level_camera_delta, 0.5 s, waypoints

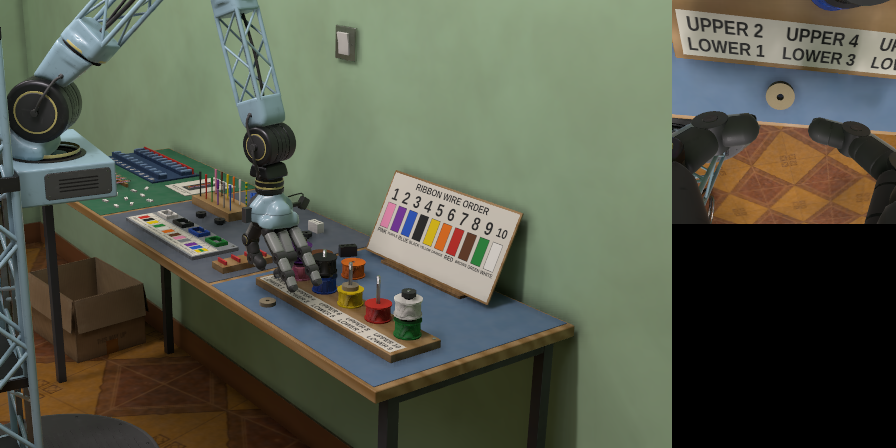R -133 746 1976, -1 100 -1, 62 0 -79, 41, tips 0 -33 157, 30 124 157, 0 31 160, -30 124 157. Base. Camera 821, 0 31 95, 100 -1 0

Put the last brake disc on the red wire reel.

R496534500502524499499t500499500i500500500m500500500r500499501 B500500500
